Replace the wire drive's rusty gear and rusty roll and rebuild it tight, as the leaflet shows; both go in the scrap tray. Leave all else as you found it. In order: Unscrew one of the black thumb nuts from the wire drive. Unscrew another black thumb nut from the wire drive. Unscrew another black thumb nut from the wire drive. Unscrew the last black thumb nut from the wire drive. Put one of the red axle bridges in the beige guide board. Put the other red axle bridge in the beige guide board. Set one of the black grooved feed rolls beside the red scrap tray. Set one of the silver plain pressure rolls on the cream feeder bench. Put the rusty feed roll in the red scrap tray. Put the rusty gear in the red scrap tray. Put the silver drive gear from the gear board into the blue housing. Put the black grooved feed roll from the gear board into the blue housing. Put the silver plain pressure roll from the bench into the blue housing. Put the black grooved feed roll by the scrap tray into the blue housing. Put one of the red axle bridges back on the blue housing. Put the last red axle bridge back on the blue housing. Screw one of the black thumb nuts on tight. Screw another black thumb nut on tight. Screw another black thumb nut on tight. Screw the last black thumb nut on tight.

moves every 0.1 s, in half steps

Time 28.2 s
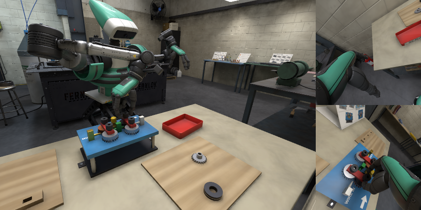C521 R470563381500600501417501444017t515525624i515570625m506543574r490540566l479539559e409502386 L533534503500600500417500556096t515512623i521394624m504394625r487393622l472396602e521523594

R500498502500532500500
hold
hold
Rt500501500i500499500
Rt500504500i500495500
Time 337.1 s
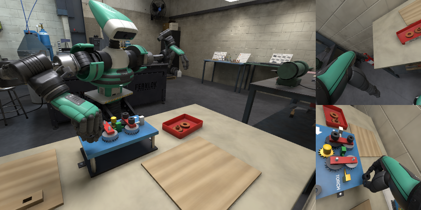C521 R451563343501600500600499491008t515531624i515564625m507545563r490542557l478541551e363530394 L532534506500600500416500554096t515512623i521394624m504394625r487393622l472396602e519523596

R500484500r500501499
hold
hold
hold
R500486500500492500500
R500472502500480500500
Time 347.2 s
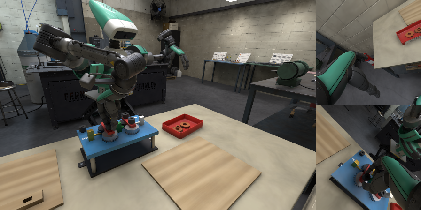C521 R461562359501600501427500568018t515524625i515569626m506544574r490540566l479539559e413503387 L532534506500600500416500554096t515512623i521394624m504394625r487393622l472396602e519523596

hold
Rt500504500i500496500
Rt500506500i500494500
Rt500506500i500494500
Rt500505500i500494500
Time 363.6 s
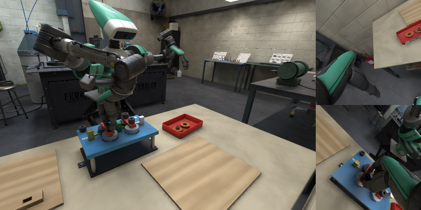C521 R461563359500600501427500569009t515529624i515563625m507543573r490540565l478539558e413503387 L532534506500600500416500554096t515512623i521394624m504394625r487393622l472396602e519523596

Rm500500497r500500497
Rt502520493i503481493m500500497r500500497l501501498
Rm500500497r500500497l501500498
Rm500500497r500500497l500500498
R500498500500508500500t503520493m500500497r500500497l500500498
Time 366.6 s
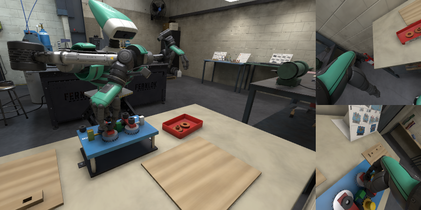C521 R461563359501600501442501419008t512531624i515563625m506545563r490543556l478542551e393512384 L532534506500600500416500554096t515512623i521394624m504394625r487393622l472396602e518523596

R500498502500602502500t509520494e579446507
R500496500500564502500
R498496502502526502500e521486504
Rt512520494i503482494
hold
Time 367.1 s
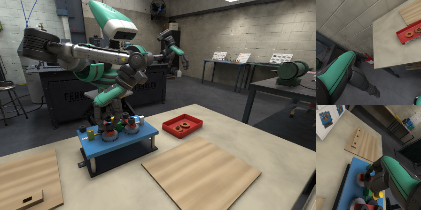C521 R461563359500600501406500465008t510531624i516563625m506545563r490543556l478542551e404505385 L532534506500600500416500554096t515512623i521394624m504394625r487393622l472396602e519524596

R502498500500504500500
R502498498500528500500e519482506
R502498498500550500500e531476509
R502498496500540500500
R502500496500518500500t512519493
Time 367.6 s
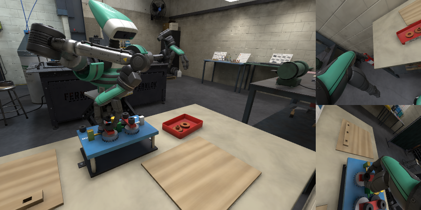C521 R461563359500600501401500488007t510532624i516563625m506545563r490543556l478542551e408502386 L532534506500600500416500554096t515512623i521394624m504394625r487393622l472396602e518523596

hold
Rt515519494
Rt511515496i501486496
R502498496t504505499i500495499
R502496496t500499500i500501500
Rt500499500
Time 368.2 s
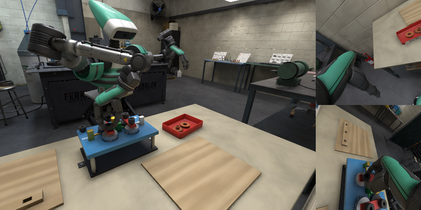C521 R461563359500600501400500490009t509531624i516564626m506545563r490543556l478542551e408502386 L532534506500600500416500554096t515512623i521394624m504394625r487393622l472396602e518523596

R500496498t501498500i500501500
Rt501498500i500501500
R498494500t501495500i500504500m500499502r500499501l500499501e498490504
R500486500500496500500t503495500i500505499m500499505r500499502l500499504e499484506
R500480500500484500500t504497501i499503500m500498507r500498506l500499503e491486505
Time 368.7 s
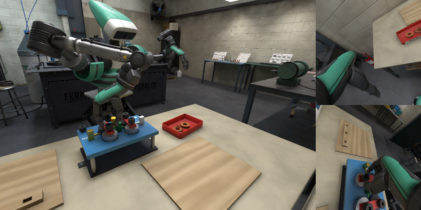C521 R461561359500600501401500488017t511525624i516569625m506544566r490542557l478540554e408500387 L532534506500600500416500554096t515512623i521394624m504394625r487393622l472396602e518523596

R492476503500450500500m500499507r500499504l501499506e464486504
R483476506500416500500t502500500m500500506e430496502
R473484511500400500500t502500500r500498503l501499504e403524497
R467494514500396500500t501500500r500498503e391562494
R467500514500394500500m500500501r500499503e383596499
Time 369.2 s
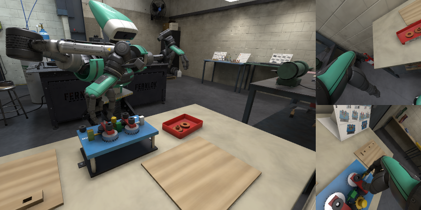C521 R455557361500600501440501420018t515524624i515570626m506543573r490539564l479539559e389505387 L532534506500600500416500554096t515512623i521394624m504394625r487393622l472396602e519523596

R467500514500394500500m500500501e383612511
R465500512500396500500r500501501
R463500512500396500500r500501501
R465500514500396500500r500501501
R465500512500396500500
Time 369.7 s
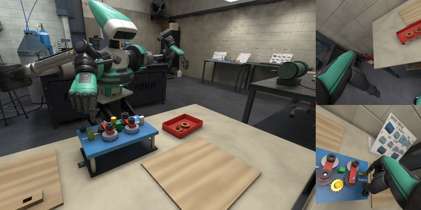C521 R446557365500600501532501405017t515524625i515570626m506543574r490540565l479539559e360534396 L532534506500600500416500554096t515512623i521394624m504394625r487393622l472396602e518523596

R465500512500396500500e443592569
R465502512500396500500e462574559
R465500512500394500500e480552540
R465502512502398500500e493532523
R469512510502414498500e499520512
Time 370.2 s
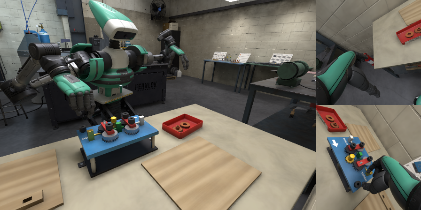C521 R437557368500600500595500470017t515524625i515570626m506543574r490540565l479539559e352551409 L532534506500600500416500554096t515512623i521394624m504394625r487393622l472396602e519523596

R475526509502436500500e497514510
R485532506502464500500
R494530503
R500518500
R500506500
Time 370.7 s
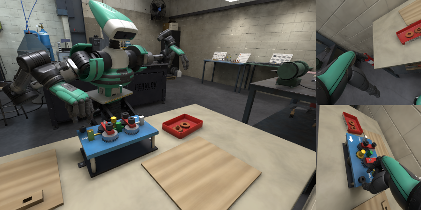C521 R434564369501600501600499492017t515524625i515570626m506543574r490540565l479539559e351554412 L532534506500600500416500554096t515512623i521394624m504394625r487393622l472396602e519523596

hold
hold
R498518500500500502500
R496536498
R496538500e496516517
R498526500
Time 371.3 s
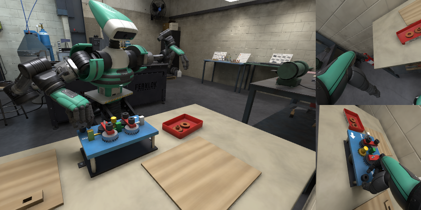C521 R434570369500600501600500492017t515524625i515570626m506543574r490540565l479539559e350555414 L532534506500600500416500554096t515512623i521394624m504394625r487393622l472396602e519523596

R500514500
hold
hold
hold
Rt500505500i500494500
hold
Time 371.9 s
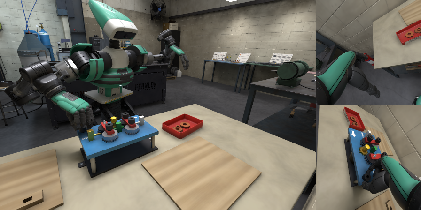C521 R434572369500600501600500492016t515525625i515569626m506543574r490540565l479539559e350556415 L532534506500600500416500554096t515512623i521394624m504394625r487393622l472396602e518523596

Rt500505500i500494500
Rt500505500i500493500
Rt500501499i500497499
Rt501508498i502490497m500500499r500500499l500500499
Rt502516495i503484494m500500497r500500497l500500497
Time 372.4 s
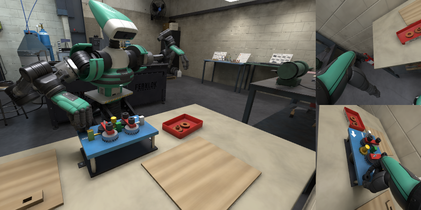C521 R434572369500600501600500492009t515529624i516563625m506543574r491540565l479539559e350556415 L532534506500600500416500554096t515512623i521394624m504394625r487393622l472396602e518523596

Rt502521493i503481493
Rm500500497r500500497l501500497
Rt502521493i503481493m500500497r500500497l501501498
Rm500500497l501501498
Rm500500497r499500497l500500498
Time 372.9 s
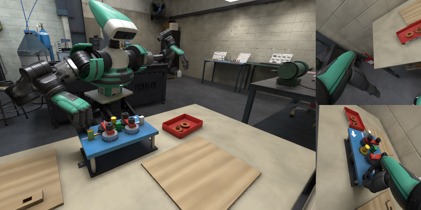C521 R434572369500600501600500492008t515530624i516562625m506544569r491540560l479540555e350556415 L532534506500600500416500554096t515512623i521394624m504394625r487393622l472396602e518523596

hold
R500498500m500500497r500501497l500500498
R500494500
R500486500m500500497r500501498l500501498
R500472500
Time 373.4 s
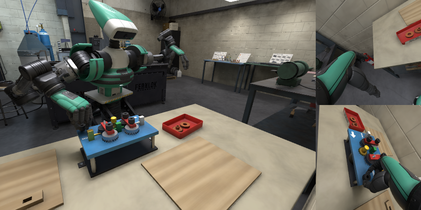C521 R434570369500600501600500492008t514530624i516562625m506544565r490541557l479540552e350556414 L532534506500600500416500554096t515512623i521394624m504394625r487393622l472396602e518523596

R500462500
R500460500t503520493m500501498r499502499l500501499
R500470500
Re506504495
hold
